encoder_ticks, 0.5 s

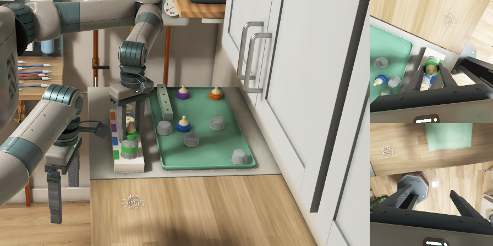R joints 93 63 -80 144 101 -96 82, 375 -282 183, 0 0 -100, 0 -100 0, 128. L joints 90 40 -92 132 -91 89 -131, 443 154 116, 0 0 -100, -68 -73 0, 49. Torso joints 771. Base. Camera 715 -1343 1052, -6 86 -51, 99 12 8
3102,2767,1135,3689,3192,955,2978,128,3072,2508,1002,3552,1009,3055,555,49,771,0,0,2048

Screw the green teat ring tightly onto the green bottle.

3102,2767,1135,3689,3192,955,2978,128,3075,2507,994,3552,1008,3051,254,39,771,0,0,2048
